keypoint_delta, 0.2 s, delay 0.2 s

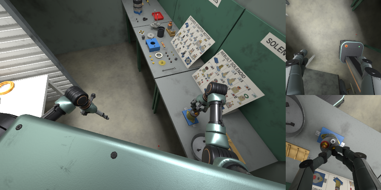R 357 720 317, -2 100 2, -70 -3 71, 8, tips 0 -13 146, 12 12 147, -12 13 147. L -288 681 254, 0 100 0, 97 0 -25, 126, tips 0 75 145, 12 -74 147, -12 -74 147. Base. Camera 1660, 0 86 50, 100 0 0

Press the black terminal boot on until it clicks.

R500498501497499502504500496t500502499i500498499m500498499 L500500500
